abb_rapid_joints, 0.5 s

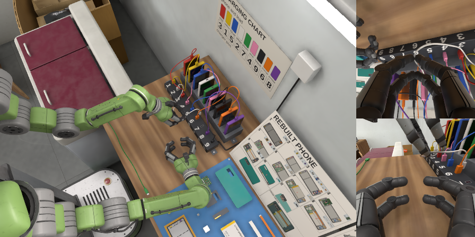R joints 15 0 43 38 113 -114 28, 543 -72 61, 16 96 -24, 99 -16 0, 24, tips 18 -20 131, 18 20 130, -18 20 130, -18 -20 131. L joints -22 -5 47 78 30 -102 -55, 597 3 115, 54 -18 -82, 31 95 0, 0, tips 19 5 148, 18 -10 148, -18 -6 148, -18 4 148. Torso joints 736. Base. Camera 366 -433 1172, 19 37 -91, 87 -49 -2
T_ROB_R: MoveAbsJ [15.2,-0.2,42.9,38.4,113.1,-114.3,27.8], vmax, fine, tool0;
T_ROB_R: g_MoveTo 24.1;
T_ROB_R: Set_thumb [18.3,-19.8,131.0];
T_ROB_R: Set_index [18.4,20.2,130.1];
T_ROB_R: Set_middle [-18.4,19.7,130.5];
T_ROB_R: Set_ring [-18.4,-19.6,130.6];
T_ROB_L: MoveAbsJ [-21.6,-5.2,46.7,78.0,29.6,-101.8,-55.4], vmax, fine, tool0;
T_ROB_L: g_MoveTo 0.0;
T_ROB_L: Set_thumb [18.5,5.4,148.4];
T_ROB_L: Set_index [18.4,-9.8,148.0];
T_ROB_L: Set_middle [-18.4,-6.1,147.6];
T_ROB_L: Set_ring [-18.4,4.3,148.0];
Set_torso [736.2];
Set_base [0.0,0.0,0.0];

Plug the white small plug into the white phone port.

T_ROB_R: MoveAbsJ [15.2,-0.1,42.9,38.4,113.1,-114.3,27.7], vmax, fine, tool0;
T_ROB_R: Set_thumb [18.3,-20.6,130.1];
T_ROB_R: Set_index [18.4,20.3,130.1];
T_ROB_R: Set_middle [-18.4,19.8,130.4];
T_ROB_R: Set_ring [-18.4,-19.1,130.6];
T_ROB_L: MoveAbsJ [-21.4,-6.3,48.2,78.7,31.9,-104.7,-55.7], vmax, fine, tool0;
T_ROB_L: Set_thumb [18.4,-12.1,139.6];
T_ROB_L: Set_index [18.4,13.0,137.2];
T_ROB_L: Set_middle [-18.4,14.4,136.8];
T_ROB_L: Set_ring [-18.4,-17.0,136.3];
Set_base [-0.1,0.0,0.0];
